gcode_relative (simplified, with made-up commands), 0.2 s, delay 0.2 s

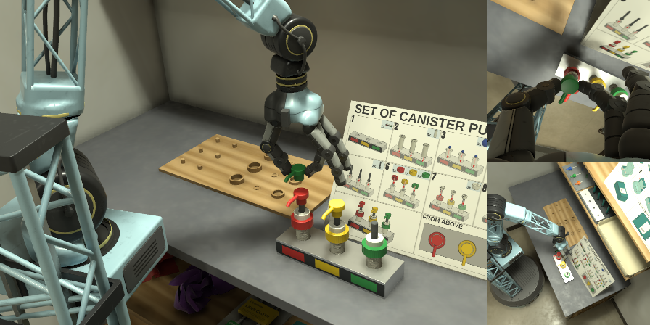R 394 -320 1048, 0 -1 -100, 5 -100 1, 24, tips 0 -23 175, 30 96 176, 0 24 177, -30 95 176. Camera -602 -660 1637, 80 37 -48, 37 -92 -10

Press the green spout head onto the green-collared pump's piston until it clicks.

G91 G1 X-21.8 Y-41.6 Z2.9 A0.0 B0.0 C-0.4 S9.4
